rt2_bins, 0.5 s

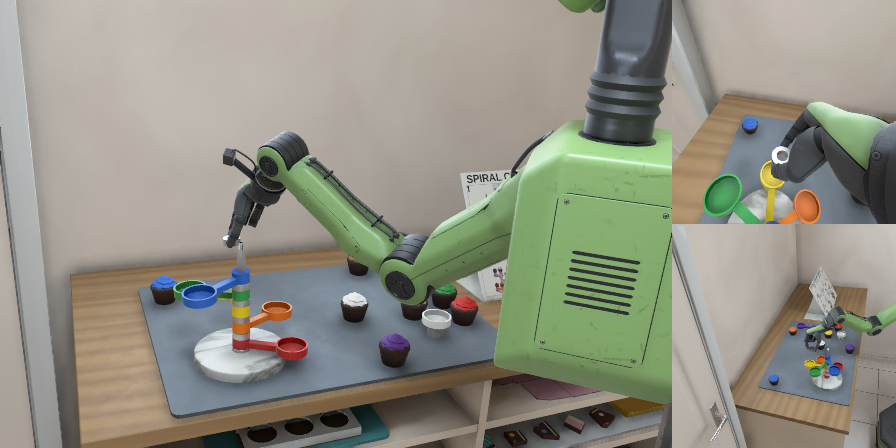R 661 -361 217, 32 20 -93, 46 -89 -4, 17, tips 15 23 125, 15 66 125, 7 45 65, -10 42 57. Base. Camera 83 682 671, 32 -89 -34, -93 -35 5

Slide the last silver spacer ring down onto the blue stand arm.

0 103 163 169 124 114 139 250 129 129 127 128 128 128 128 128 128 128 128 128 128 128 128
